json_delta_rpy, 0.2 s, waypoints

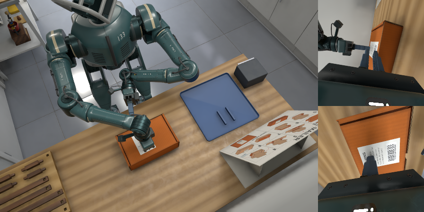R 560 2 95, 0 -1 -100, -99 -12 0, 0. L 422 -12 109, 96 -21 -18, -18 4 -98, 12. Base. Camera 910 -34 1121, -44 14 -89, 36 93 -3

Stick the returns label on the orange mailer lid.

{"right": {"position": {"x": -19.9, "y": -2.0, "z": 3.0}}, "left": {"position": {"x": -13.9, "y": -0.5, "z": 17.9}, "rotation": {"roll": 0.1, "pitch": -0.5, "yaw": -3.0}}, "base": {"forward": -0.1, "left": 0.0, "turn_left": 0.0}}
